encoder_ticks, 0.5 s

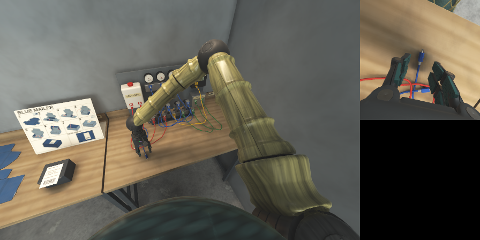R joints 109 10 46 105 -72 -49 -108, 628 65 54, -8 -2 -100, -12 99 -1, 54. Torso joints 758. Base. Head -17 44. Camera 129 -24 760, 69 -21 -69, -29 -96 0
3292,2160,2576,3243,1231,1488,821,54,758,0,0,2048,1856,2548

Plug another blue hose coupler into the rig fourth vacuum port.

3275,2155,2570,3226,1222,1491,781,24,758,0,0,2048,1857,2548
